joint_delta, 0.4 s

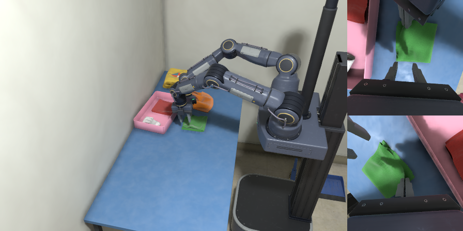R joints 16 82 31 54 -42 65 -35, 576 -119 22, -21 25 -95, 77 -55 -31, 2. L joints -12 78 3 55 -16 59 -63, 574 3 72, -15 -12 -98, -99 -4 15, 39. Torso joints 591. Base. Camera 223 1352 1159, 24 -76 -60, -96 -27 -3

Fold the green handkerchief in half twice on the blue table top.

R499502501488502509494519
